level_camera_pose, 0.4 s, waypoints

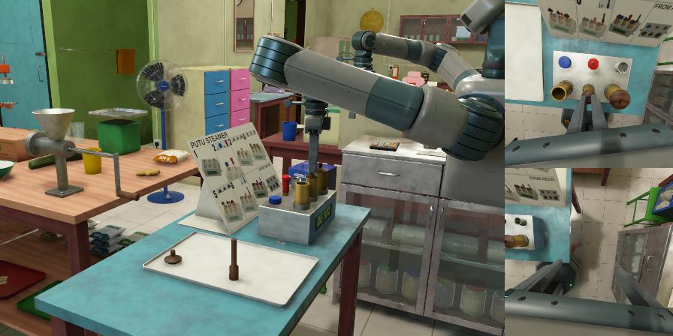R 398 230 1650, 0 100 0, 53 0 85, 128. L 189 353 1308, 0 100 0, 22 0 98, 12. Base. Camera 550, 0 26 97, 100 -2 0
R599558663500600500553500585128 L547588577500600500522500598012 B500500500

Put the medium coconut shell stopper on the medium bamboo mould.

L547587577500600500522500598031
